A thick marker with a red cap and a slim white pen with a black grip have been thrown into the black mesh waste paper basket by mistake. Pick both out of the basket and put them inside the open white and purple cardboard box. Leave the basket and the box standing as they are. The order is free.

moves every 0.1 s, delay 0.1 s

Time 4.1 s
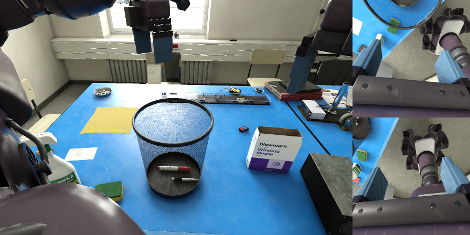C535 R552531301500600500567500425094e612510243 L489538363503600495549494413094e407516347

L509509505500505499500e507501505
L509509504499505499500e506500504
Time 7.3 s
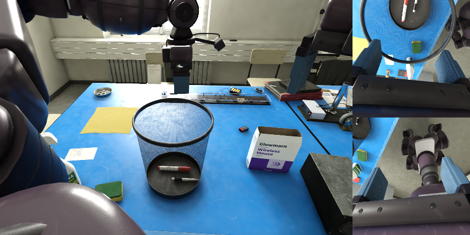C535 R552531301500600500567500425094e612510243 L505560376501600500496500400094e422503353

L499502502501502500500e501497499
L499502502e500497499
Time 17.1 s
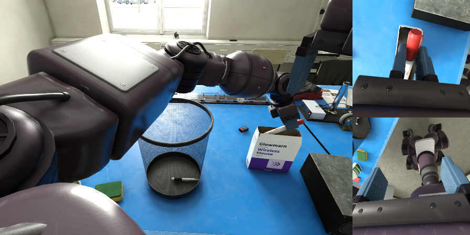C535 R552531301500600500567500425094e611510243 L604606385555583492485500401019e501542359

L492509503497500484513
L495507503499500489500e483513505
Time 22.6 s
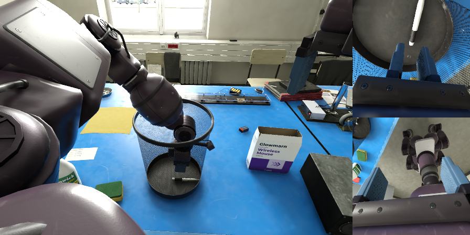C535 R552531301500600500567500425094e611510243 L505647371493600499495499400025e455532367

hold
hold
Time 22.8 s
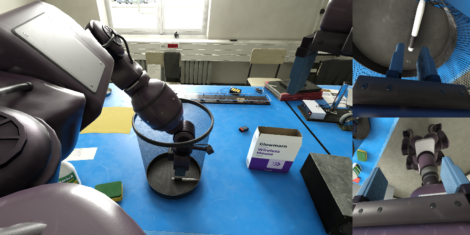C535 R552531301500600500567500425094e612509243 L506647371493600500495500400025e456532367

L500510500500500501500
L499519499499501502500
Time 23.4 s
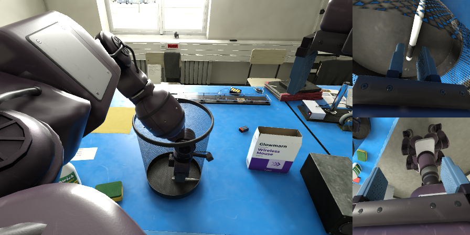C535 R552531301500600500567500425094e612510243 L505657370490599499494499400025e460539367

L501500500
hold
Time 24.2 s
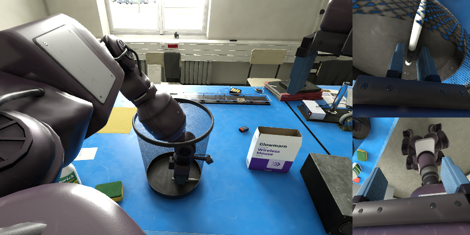C535 R552531301500600500567500425094e612510243 L505658370490599500494500400025e462540367

L499504500
L500504500
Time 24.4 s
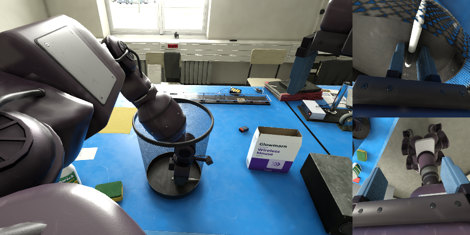C535 R552531301500600500567500425094e612510243 L505659370490599500494500400025e462541367

L500505500
L500500500
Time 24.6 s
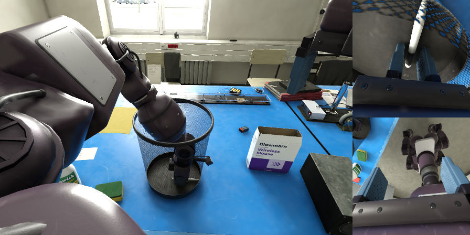C535 R552531301500600500567500425094e612510243 L505660370490600500494500400025e462541367

hold
hold
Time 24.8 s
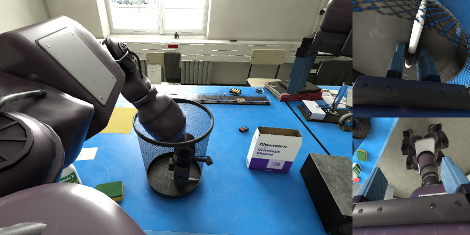C535 R552531301500600500567500425094e612510243 L505659370490600500494500400025e461541367

hold
hold
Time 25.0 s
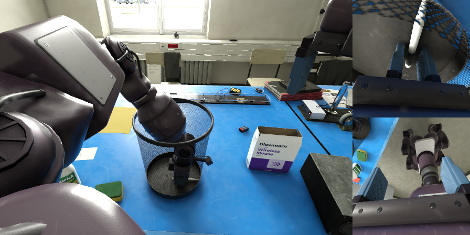C535 R552531301500600500567500425094e612510243 L505659370490600500494500400025e462541367

hold
hold
L500500500500500500475
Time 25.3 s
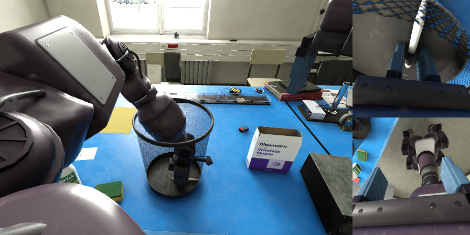C535 R552531301500600500567500425094e612510243 L505659370490599500494500400025e462541367

hold
hold
hold
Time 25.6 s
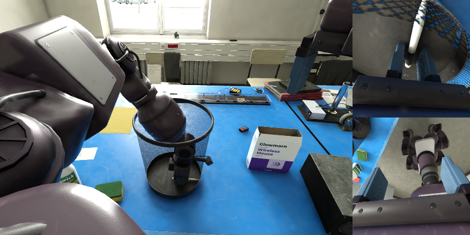C535 R552531301500600500567500425094e612510243 L505659370490600500494500400012e462541367

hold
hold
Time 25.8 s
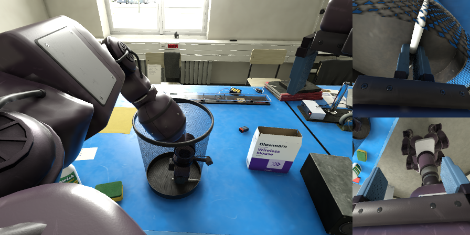C535 R552531301500600500567500425094e612510243 L505659370490599500494500400010e462541367

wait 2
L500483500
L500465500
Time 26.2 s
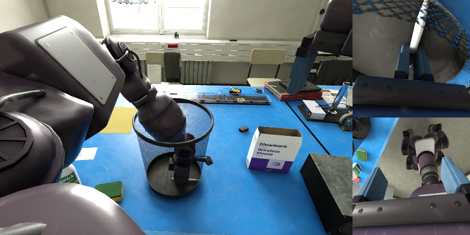C535 R552531301500600500567500425094e611510243 L505657370490599500494500400010e460539367

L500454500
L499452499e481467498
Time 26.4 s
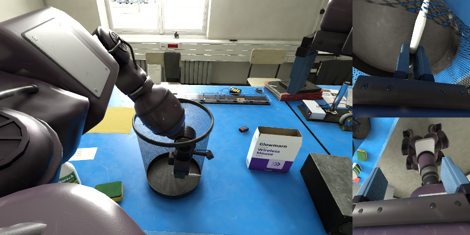C535 R552531301500600500567500425094e612510243 L505647370490600501494500400011e456532367

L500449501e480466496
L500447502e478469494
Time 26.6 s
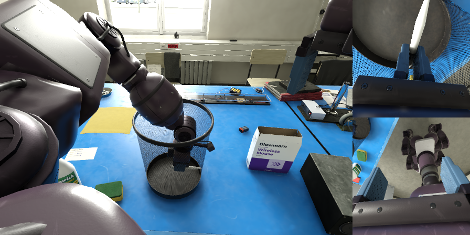C535 R552531301500600500567500425094e611510243 L504636370490600501494500400011e451525366

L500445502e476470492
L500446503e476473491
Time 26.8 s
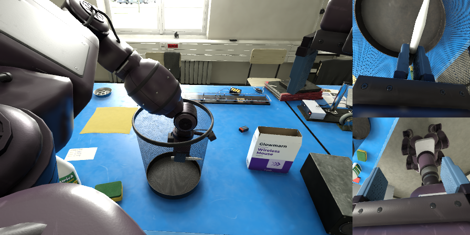C535 R552531301500600500567500425094e612510243 L505624370490600501494500400011e446518365

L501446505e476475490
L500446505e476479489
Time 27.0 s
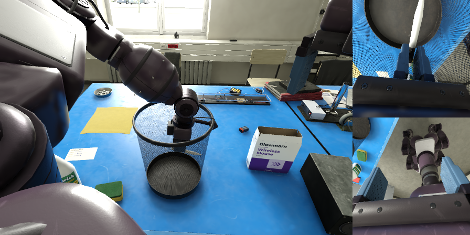C535 R552531301500600500567500425094e612510243 L505612371490600501494500400007e441513363

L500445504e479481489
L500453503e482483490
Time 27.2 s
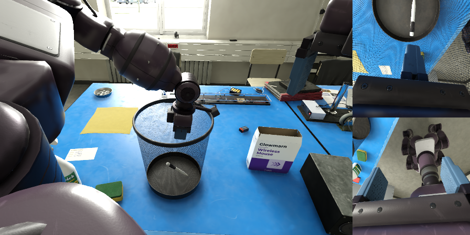C535 R552532301500600500567500425094e612510243 L505601372490600501494500400000e436509360

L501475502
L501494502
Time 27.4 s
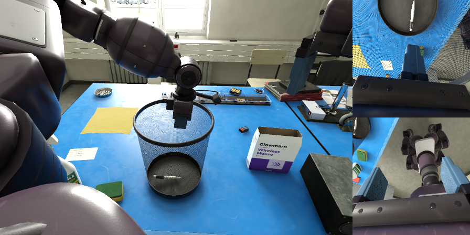C535 R552531301500600500567500425094e612510243 L505593373490600501494500400000e434506359

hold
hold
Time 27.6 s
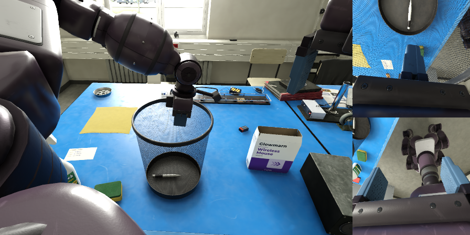C535 R552531301500600500567500425094e611509243 L504593373490599500494500400000e434506358

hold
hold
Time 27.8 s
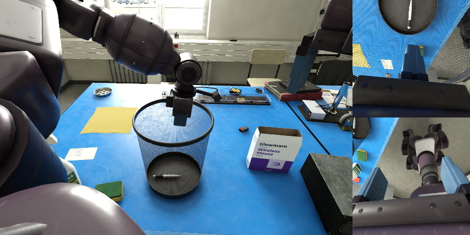C535 R552531301500600500567500425094e612509243 L505593373490599501494500400000e434506359

L497521502500499502510
L492541503500498504511
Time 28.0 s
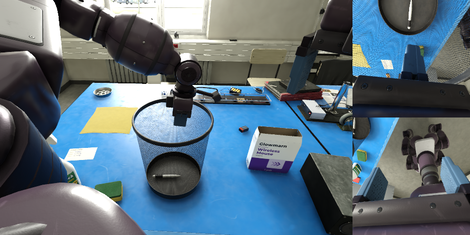C535 R552531301500600500567500425094e612510243 L504597373489599501494500400000e435507360

L491551504500497506500
L492550505500497505513e523516510
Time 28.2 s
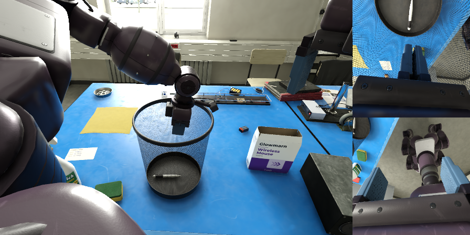C535 R552531301500600500567500425094e612509243 L502608374484599500496499400011e440511362

R500499500 L492549504500497505500
L491548504501498505506
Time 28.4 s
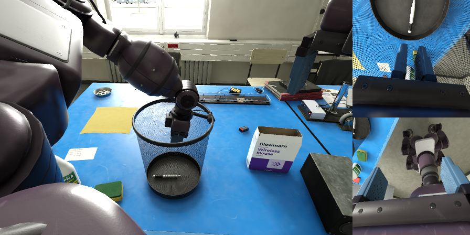C535 R552531301500600500567500425094e611509243 L501619375481598500499499400016e445516364

L491549504501498505500
L492549504500498505505
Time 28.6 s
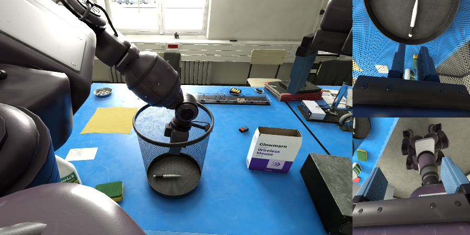C535 R552531301500600500567500425094e612510243 L499630376477597500500500400022e450522366

L492549504500497505500e526529506
L492545503500497505500
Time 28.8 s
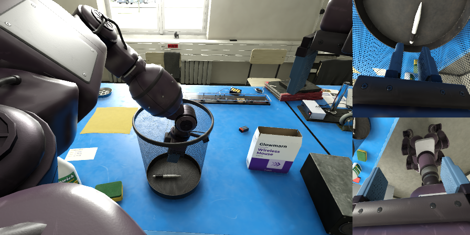C535 R552531301500600500567500425094e611509243 L496642377472596499503500400027e456528367

L495528502
L499509501
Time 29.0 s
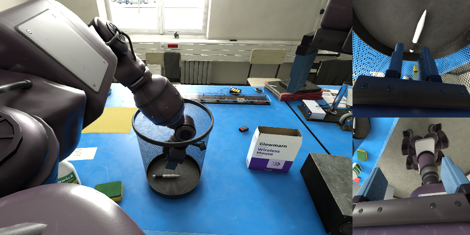C535 R552530301500600500567500425094e611509243 L495647377470595498504499400027e458532367

hold
hold
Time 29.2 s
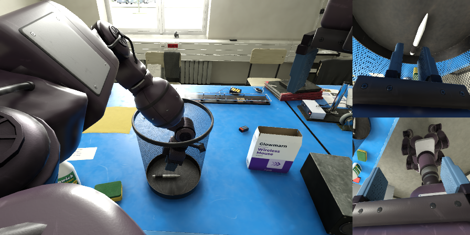C535 R552530301500600500567500425094e611509243 L496647377471596499504500400027e459532367

L501509498500500501500
L501518495501501502500
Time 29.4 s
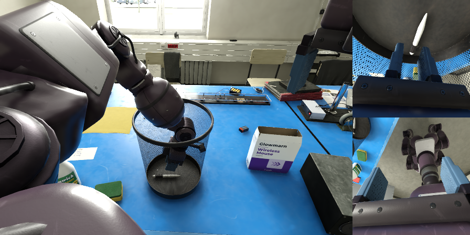C535 R552531301500600500567500425094e611509243 L496648377470595499504500400027e460533367

L501522493501501502500
L501520493500501502500
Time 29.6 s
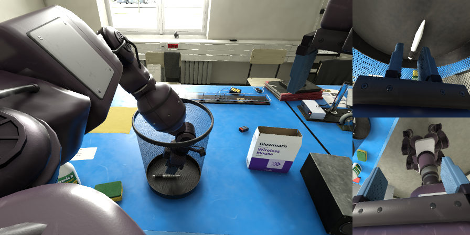C535 R552530301500600500567500425094e611509243 L496653375469595500503501400027e462537367

L501512496
hold
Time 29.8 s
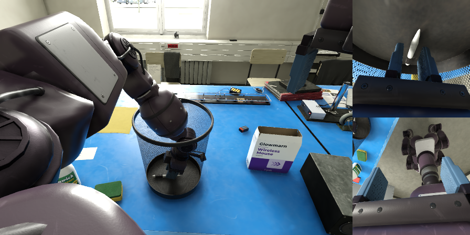C535 R552530301500600500567500425094e611509243 L496656374467595499502500400027e464539367

hold
hold
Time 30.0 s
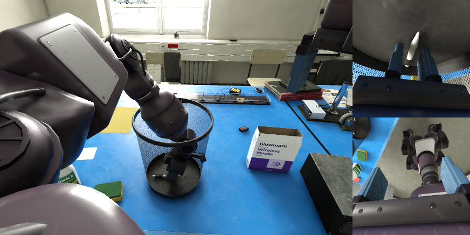C535 R552530301500600500567500425094e611509243 L496656374468595500502500400027e464539367

hold
L500502500
L500504500
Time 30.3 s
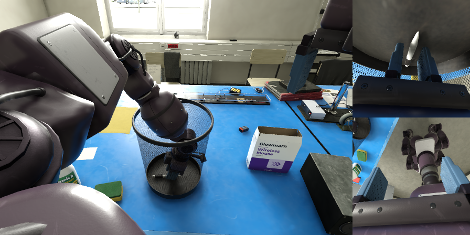C535 R552530301500600500567500425094e611509243 L496656374468595500502500400027e464540367

L500505500500499500500
L500504500
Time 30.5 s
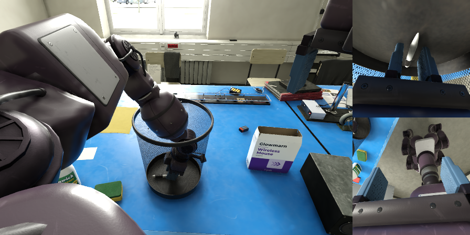C535 R552530301500600500567500425094e611509243 L496657374468595500502500400027e464541367

L500504500
L499504500
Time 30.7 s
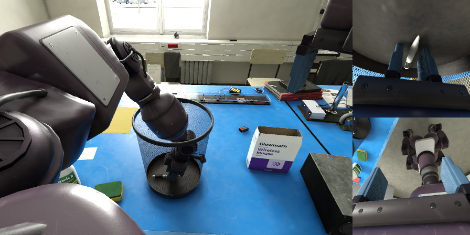C535 R552530301500600500567500425094e611509243 L496658374468595499503500400027e465541367

L500500500
hold
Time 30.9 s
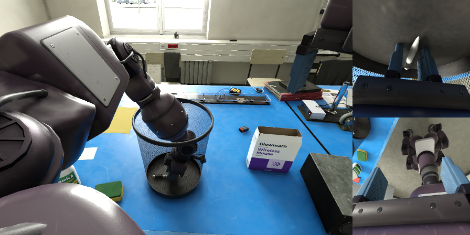C535 R552530301500600500567500425094e611509243 L496658374468595499503500400027e465541367

hold
hold
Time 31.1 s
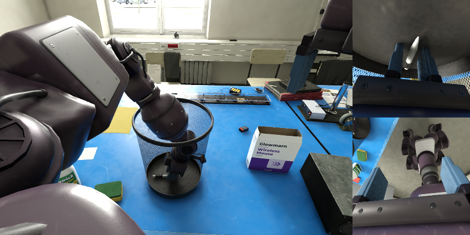C535 R552531301500600500567500425094e611509243 L496658374468595499503500400027e464541367

hold
hold
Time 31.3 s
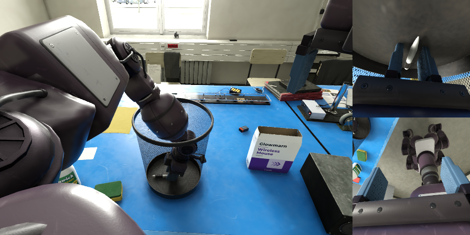C535 R552530301500600500567500425094e611509243 L496658374468595499503500400027e464541367

hold
L499499500500500500473
hold
L500500500
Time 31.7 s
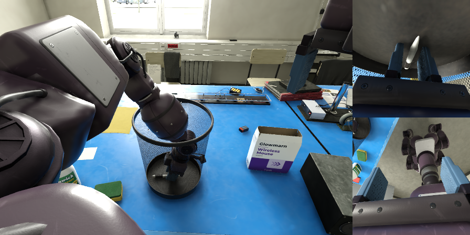C535 R552530301500600500567500425094e611509243 L496658374468595499503500400027e464541367

hold
hold
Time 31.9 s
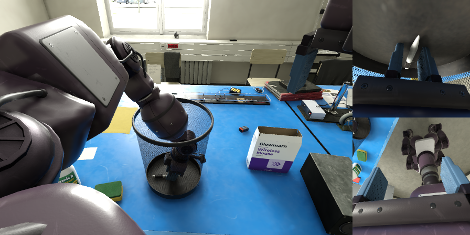C535 R552530301500600500567500425094e611509243 L496658374468595499503500400011e464541367

hold
hold
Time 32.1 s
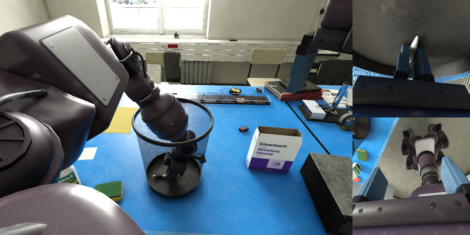C535 R552530301500600500567500425094e611509243 L496658374468595499503500400010e464541367

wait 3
L501483499
L502465499
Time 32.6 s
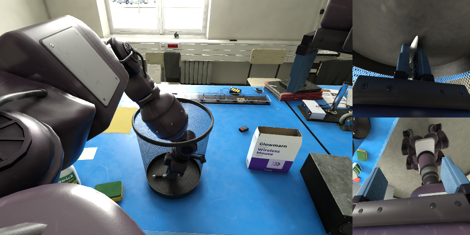C535 R552530301500600500567500425094e611509243 L496655374468595499503500400010e463539367

L503455499
L503453498e485468499
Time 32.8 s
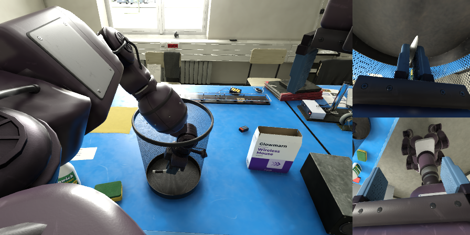C535 R552530301500600500567500425094e611509243 L497645374468595500503501400010e459532367

L504449499e484466497
L504447499e481467495
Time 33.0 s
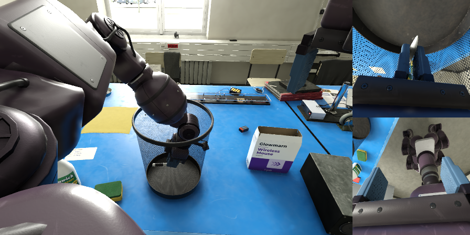C535 R552530301500600500567500425094e611509243 L497634373468595500503501400010e456525367

L503445499e481471494
L502446500e480473493
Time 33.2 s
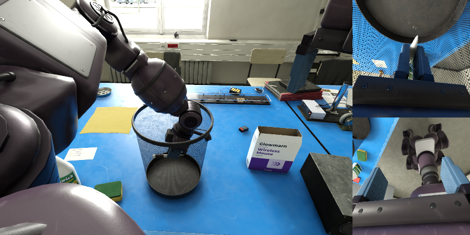C535 R552530301500600500567500425094e612509243 L498623373468595500503501400010e451518366

L503447502e481475492
L503446503
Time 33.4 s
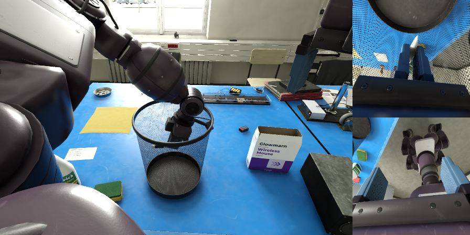C535 R552530301500600500567500425094e611509243 L499611373468595500503501400010e446512363

L503446502
L504448501
